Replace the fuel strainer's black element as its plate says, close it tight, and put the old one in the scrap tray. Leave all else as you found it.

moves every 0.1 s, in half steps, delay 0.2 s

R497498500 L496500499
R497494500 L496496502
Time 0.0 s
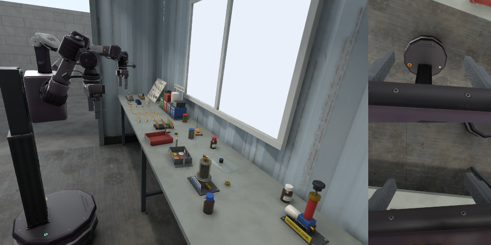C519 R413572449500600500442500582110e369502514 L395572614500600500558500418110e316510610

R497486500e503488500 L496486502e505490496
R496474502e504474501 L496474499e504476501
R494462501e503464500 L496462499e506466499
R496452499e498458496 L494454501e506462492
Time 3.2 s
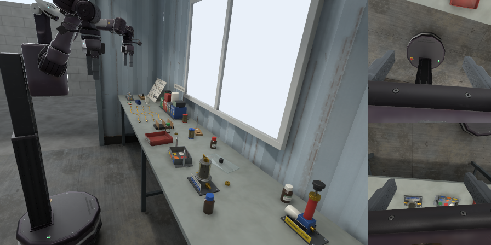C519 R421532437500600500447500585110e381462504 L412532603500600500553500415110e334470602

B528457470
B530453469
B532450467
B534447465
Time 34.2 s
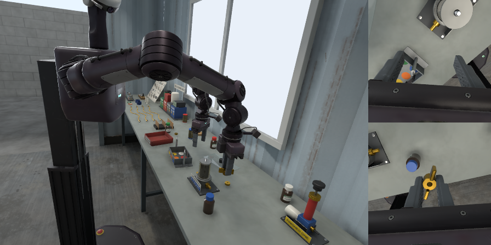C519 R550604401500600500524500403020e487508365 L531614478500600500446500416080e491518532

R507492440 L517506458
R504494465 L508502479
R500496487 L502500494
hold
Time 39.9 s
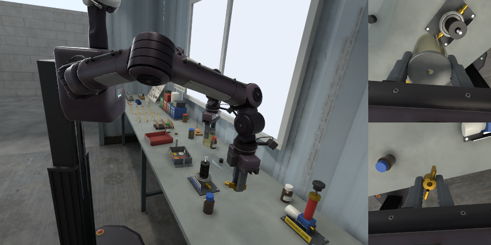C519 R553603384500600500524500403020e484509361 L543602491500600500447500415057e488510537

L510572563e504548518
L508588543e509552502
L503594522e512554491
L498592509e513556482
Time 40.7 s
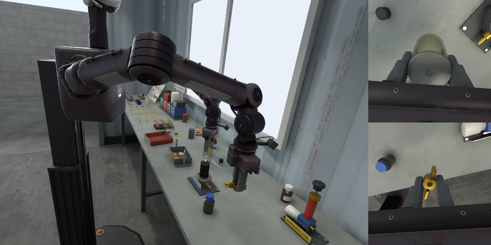C519 R553603383500600500524500403020e484509361 L546636506500600500447500415057e490530539

L496542502
L497528500
L497512500
L496502502
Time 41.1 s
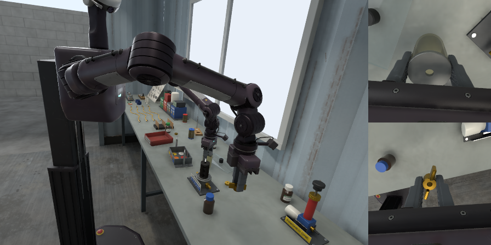C519 R553603383500600500524500403020e484509361 L546648506500600500447500415057e491537536

hold
hold
L497500500500500500523
hold
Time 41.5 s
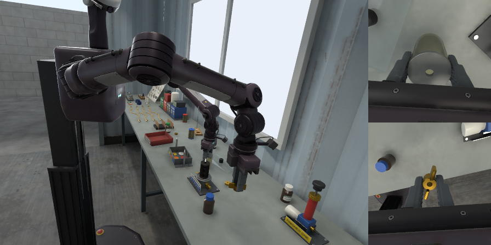C519 R553603383500600500524500403020e484509361 L546649506500600500447500415057e490537536

hold
hold
hold
hold
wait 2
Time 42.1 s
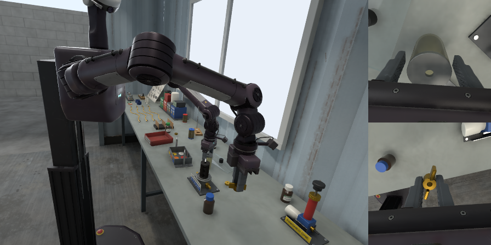C519 R553603383500600500524500403020e484509361 L546650506500600500447500415080e491538535

L496484502
L496460502
L498436503
L496418502e499450512
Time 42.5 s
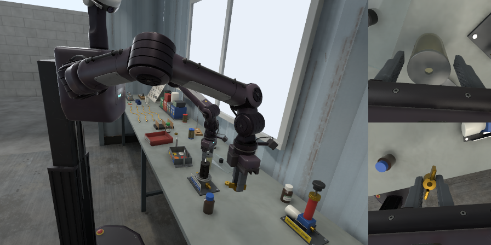C519 R553603383500600500524500403020e484509361 L546644506500600500447500415080e490535537

L494408488e499442504
L490404470
R497498500 L484418445
L479444422
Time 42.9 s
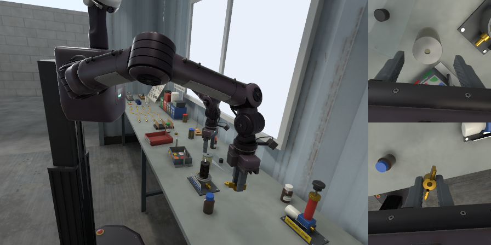C519 R553603384500600500524500403020e484509361 L546626503501600500447500415080e489523540

L476468405500500500488
L474488398
L474504398e517510428
L476514402e514514421
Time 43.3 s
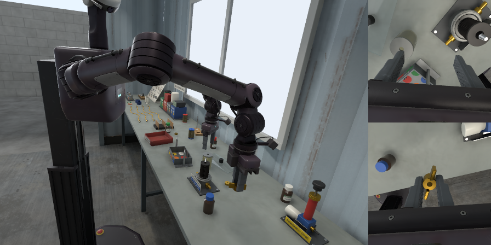C519 R553603383500600500524500403020e484509361 L541618483500600500447500415073e492520532

L479526422
L486544455
L495554484
L497560498
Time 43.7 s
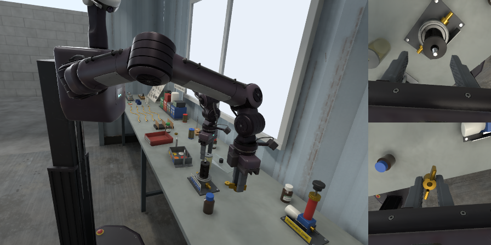C519 R553604383500600500524500403020e484509361 L538624465500600500447501415068e494525518

L498556503
L498550503
L497534500
L496514502
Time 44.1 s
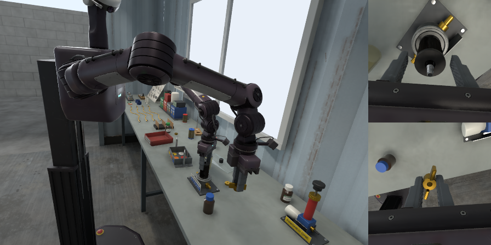C519 R553603384500600500524500403020e484509361 L538637465500600500447500415068e494533515

hold
hold
L498498503500500500460
L498498503500500500460
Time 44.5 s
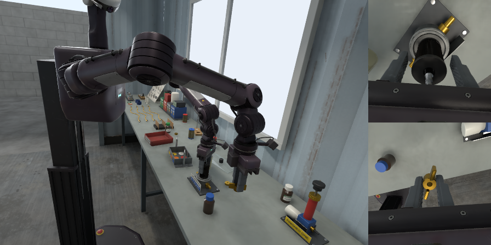C519 R553603383500600500524500403020e484509361 L537639465500600500447500415068e494534515

L496498502500500500460
L497498500500500500460
L497498500498500499460
L498498503498500499490
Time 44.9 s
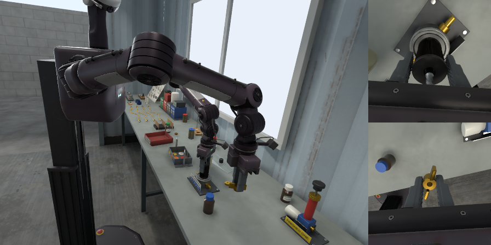C519 R553603383500600500524500403020e484509361 L538639464500600500447500415044e494534514

L498498503500500500490
L498498503500500500490
L496498502
hold
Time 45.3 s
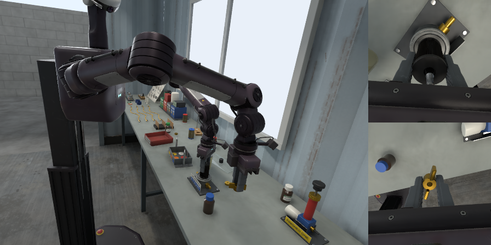C519 R553603383500600500524500403020e484509361 L538639465500600500447500415044e494534515

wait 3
L496478502
L496456502e502472501
L498440503e502462504
L496434502e501464506
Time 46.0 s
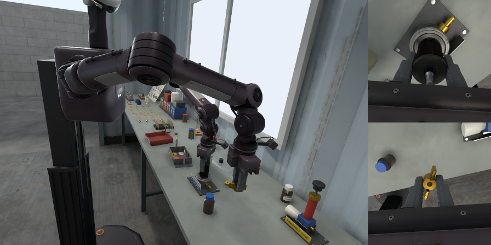C519 R553603383500600500524500403020e484509361 L538635465501600500447500415044e494531516

L496430502e498466506
L498430503e498464503
L496432502e497468500
L496432505e496464502
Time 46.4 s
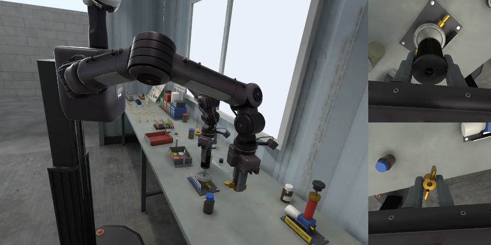C519 R553604383500600500524500403020e484509361 L537622465501600500447500415044e494522519

L488442519500498500500
L484450538500496500500e490462530
L474466565500492500500e484462555
L464480588500490500500e478476576
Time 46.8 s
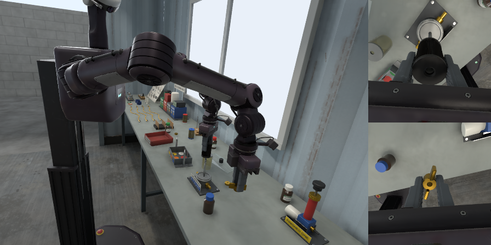C519 R553604383500600500524500403020e484509361 L536608467501600500447500415044e492513525

L461490598499490502500e472490587
L460496600499490502500e468494583
L461498598500488500500
L461500596502488501500
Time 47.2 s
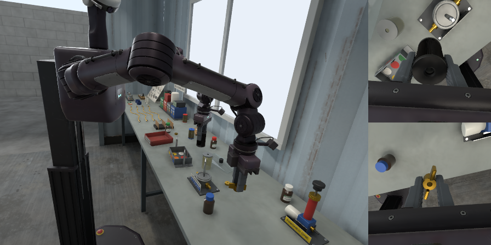C519 R553603384500600500524500403020e484509361 L529604486501600499454500411044e485509545

L461500596502488501500
L460498597500488500500
L461498598500490500500e441504568
L461500598500490500500e438502559
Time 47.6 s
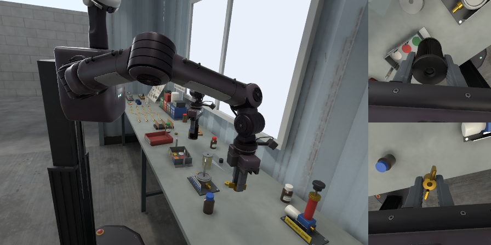C519 R553603383500600500524500403020e484509361 L520604510501600500463500407044e473510563

L461500596500488500500
L461498596502488501500
L462498597502490501500
L461500596500490500500
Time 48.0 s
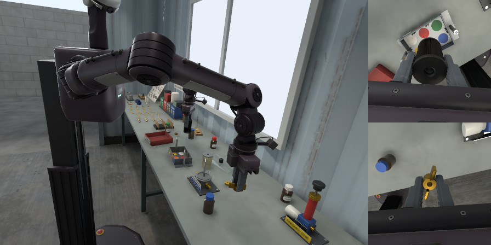C519 R553603384500600500524500403020e484509361 L511604532500600500471500404044e457512577

L462508594500488500500
L463518592502488501500
L468538579502490501500
L476556559501494498500
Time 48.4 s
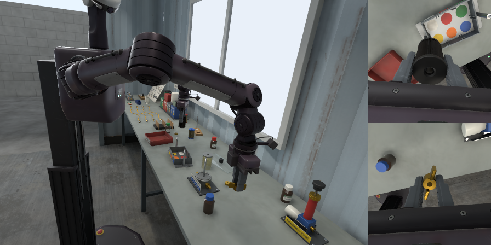C519 R553603384500600500524500403020e484509361 L503606553500600499480499402044e439520586

L485554534501496498500
L493542512
L496522502
hold
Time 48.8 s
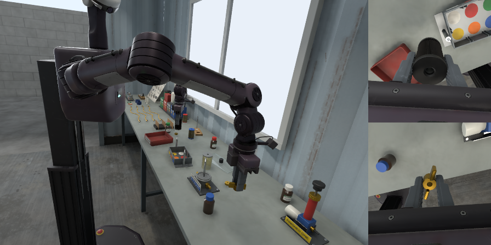C519 R553603384500600500524500403020e485509362 L500617562500600499483500401044e435524588

hold
L498496499
B499501501
B495506511
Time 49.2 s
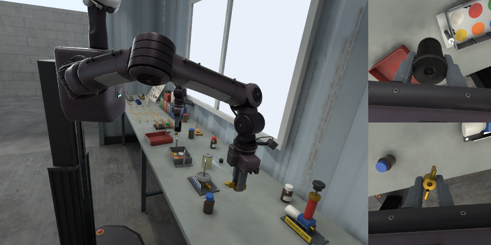C519 R553603384500600500524500403020e485509362 L500619562501600500483500401044e434524588

B487514528
B479521544
B476524552
B477523550
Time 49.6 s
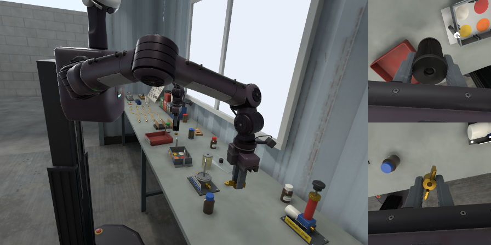C519 R554605394500600501529501404020e486509373 L491619570500600501489501401044e419524595

B482518538
B491509519
hold
hold
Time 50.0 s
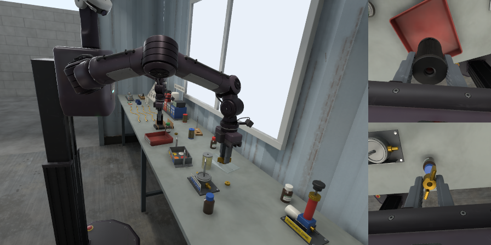C519 R548602427501600499542499409020e487509391 L462619592502600499502499400044e394524603

hold
hold
hold
hold
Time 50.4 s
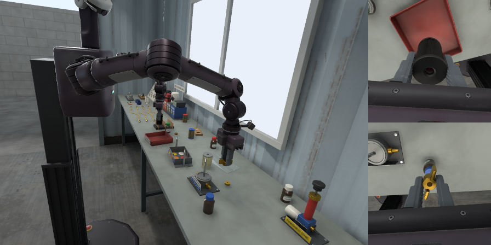C519 R552605423500600500541501409020e487509390 L466619588500600500502500400044e396524602

hold
hold
hold
L501518496
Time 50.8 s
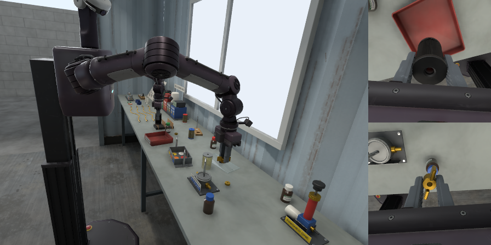C519 R549603426501600500542500409020e487509390 L463619590501600500502500400044e395524603

R496496499 L500540497
L500564497500500500500e533520500
L502580497502500501500e540526500
Re504502508 L504584495e544530495
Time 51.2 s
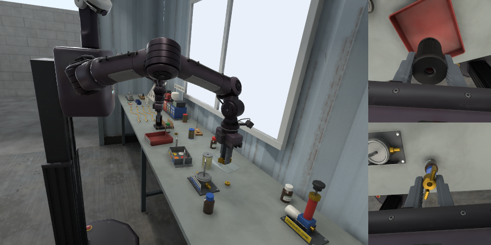C519 R550603425500600500542500409020e487509390 L465625590500600500502500400044e399526602

L504578495500500500500e535532494
L498562496e529524494
L497544498
L497530500
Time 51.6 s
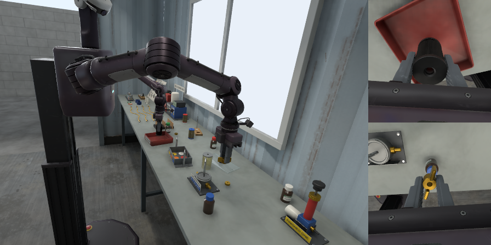C519 R550603425500600500542500409020e487509390 L465644589499600500502500400044e406533602

L497522500
L498512499
hold
L498500499
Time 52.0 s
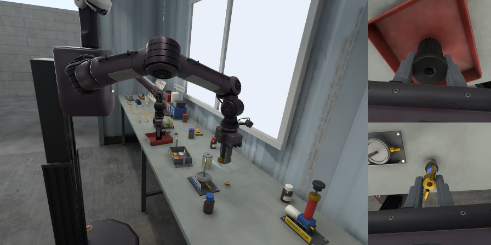C519 R550603425500600500542500409020e487509390 L465651589499600500502500400044e408534601

hold
L498500499500500500524
hold
hold
hold
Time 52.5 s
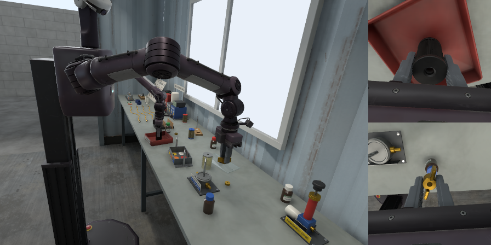C519 R550603425500600500542500409020e487509390 L465651589499600500502500400044e408534601

hold
hold
L498494499
L498474499
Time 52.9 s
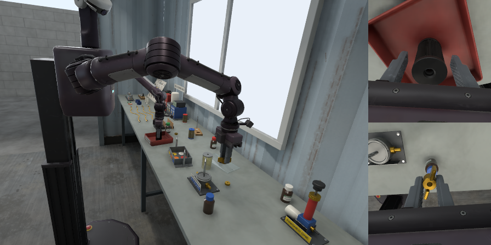C519 R550603425500600500542500409020e487509390 L465651589499600500502500400068e408534601

L498452499
L497434500
L500424507500498500500
L507428530501490498500
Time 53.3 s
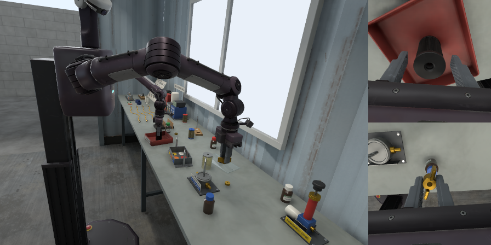C519 R550603425500600500542500409020e487509390 L465644589500600500502500400068e404532602

L514444558504482495500
L519466582505476494500
L524482595503472492500
L526492599503472492500e518496499
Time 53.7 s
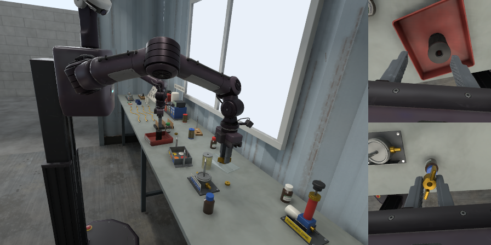C519 R550603425500600500542500409020e487509390 L468630598502600502512501401068e399530603

L526496599504472491500e524494498
L526498599504470491500
L525498596504470491500
L523496592503472490500
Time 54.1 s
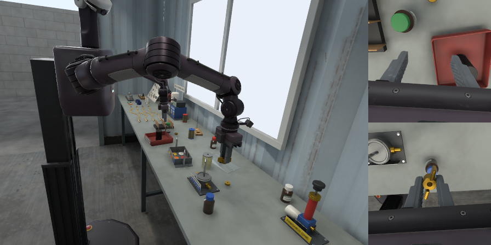C519 R550603425500600500542500409020e487509390 L474629621508600505534502406068e403529602

L521496586502476491500
L515498566502482494500
L510498543502488494500
L504496518502494497500
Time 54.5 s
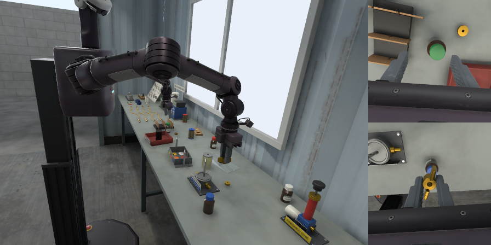C519 R550603425500600500542500409020e487509390 L479629643513599508553500415068e411531601

L498496503
hold
hold
hold
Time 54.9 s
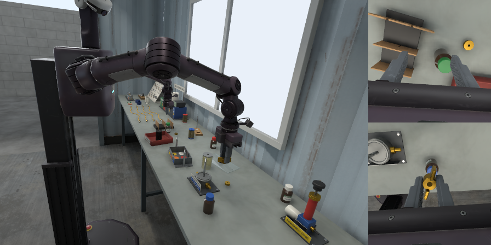C519 R550603425500600500542500409020e487509390 L480629646514599509555500417068e412531600

hold
L499498494
L499496492
L498496493
hold
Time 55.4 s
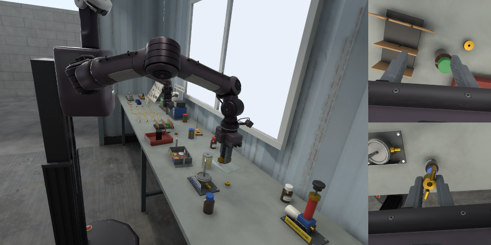C519 R550603425500600500542500409020e487509390 L480629645514599510555500417068e412531601

hold
B501499497
B507492485
B514483467
B520475452
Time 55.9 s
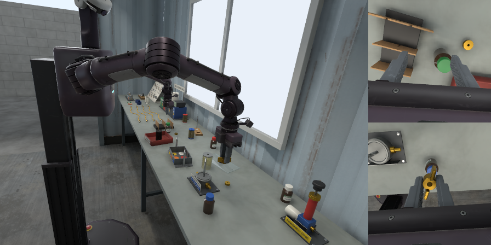C519 R550603424500600500541500409020e487509388 L482629644514599509555500416068e415531599

B522472447
B521474452
B515482465
L484500511498498499500 B506492484
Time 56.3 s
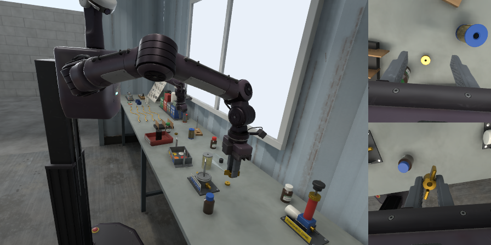C519 R554604391500600500527500404020e485509364 L518628619515599508542501409068e446531585

hold
hold
hold
hold
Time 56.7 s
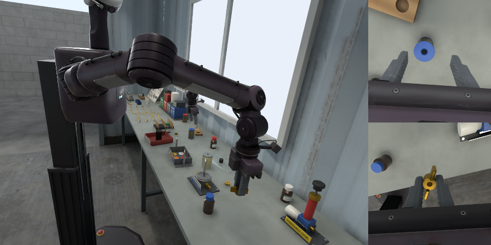C519 R552602383501600500523500403020e484509360 L526628613515599506539500408068e451531582

hold
hold
hold
hold
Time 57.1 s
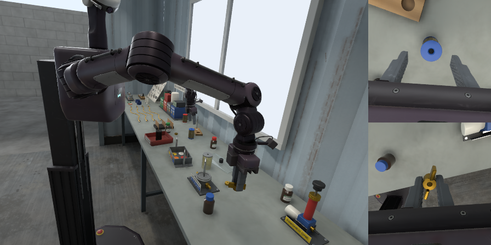C519 R553604382500600500523500403020e484509360 L528629611515599506538500408068e452531581

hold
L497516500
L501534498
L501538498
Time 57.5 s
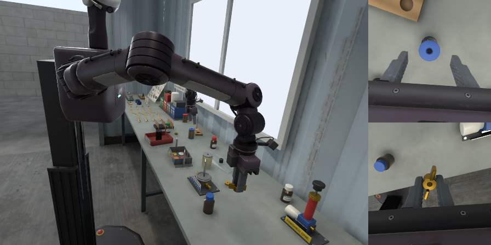C519 R552603383500600500523500403020e484509360 L527629612515599506539500408068e452532581

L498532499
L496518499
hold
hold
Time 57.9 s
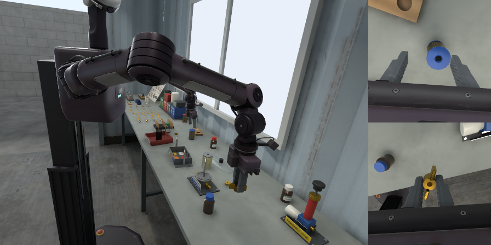C519 R553603382500600500523500403020e484509360 L527637612515599506538500408068e454536580

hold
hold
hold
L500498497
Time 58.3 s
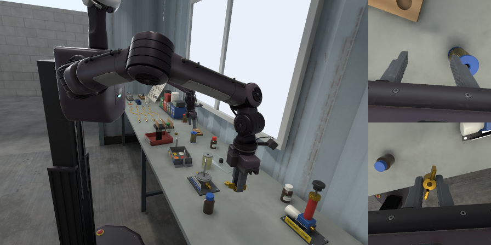C519 R552603382500600500523500403020e484509360 L527637612515599506539500408068e454536580

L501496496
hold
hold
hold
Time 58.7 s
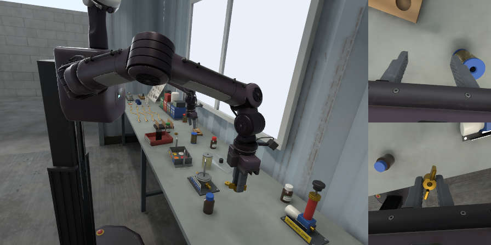C519 R552603382500600500523500403020e484509360 L528637612515599506538500408068e455536579

L499498474499506504500
L503498450498512509500
L508496426496518515500
L509496412494524518500
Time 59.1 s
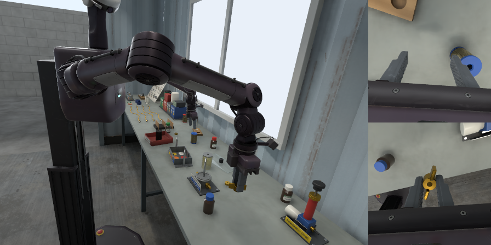C519 R552603383500600500523500403020e484509360 L528638607512599505534501406068e456535579

L508498423494520515500
L504498445496514512500
L499498472
hold
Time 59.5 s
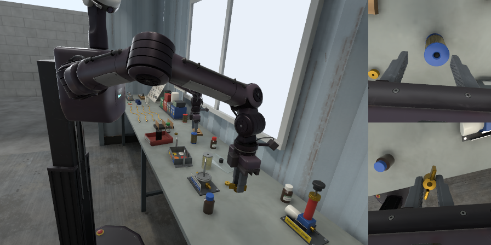C519 R553603382500600500523500403020e484509360 L531637591501600500520500402068e464535574

hold
hold
hold
hold
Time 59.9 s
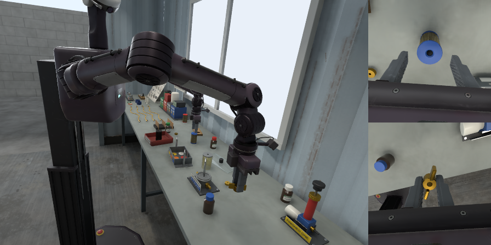C519 R552603382500600500523500403020e484509360 L531637590500600500520500402068e464535573

L497516498e517508488
L497534498e522516481
L497542498
L497544498
